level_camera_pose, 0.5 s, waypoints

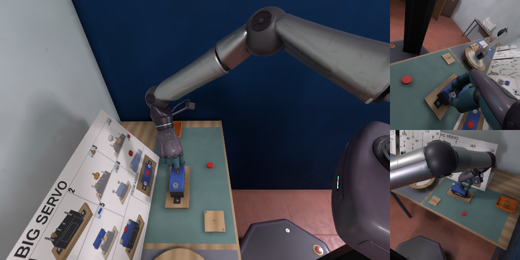R -76 525 389, 0 100 0, 34 0 -94, 9, tips 14 34 124, 24 57 125, 6 58 125, -9 40 63, -21 39 57. Base. Camera 616, -2 69 73, 100 3 0
R481631347500600500534500406009t500500500i500500500m500500500r500500500l500500500 B500500500

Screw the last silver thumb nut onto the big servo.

R481631347499600500416499445000t504520493i497491497m500490496r500500495l500500497
